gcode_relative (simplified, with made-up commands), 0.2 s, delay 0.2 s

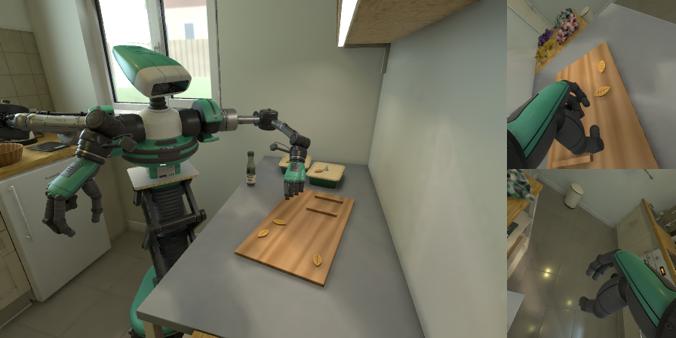R 543 -304 229, 1 0 -100, 45 -89 0, 40, tips 15 20 124, 24 74 125, 6 74 125, -10 40 66, -22 39 59. L 479 343 81, 0 0 -100, -64 76 0, 22, tips 16 -21 107, 16 -73 108, 6 -44 74, -10 -40 66, -22 -39 59. Base. Camera 1144 -248 540, -78 50 -36, 54 84 0

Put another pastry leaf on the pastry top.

T1 G91 G1 X0.0 Y0.0 Z0.0 A0.0 B0.0 C0.0 S39.5
T2 G91 G1 X12.0 Y-25.2 Z-11.8 A-0.1 B-0.2 C-4.0 S22.1
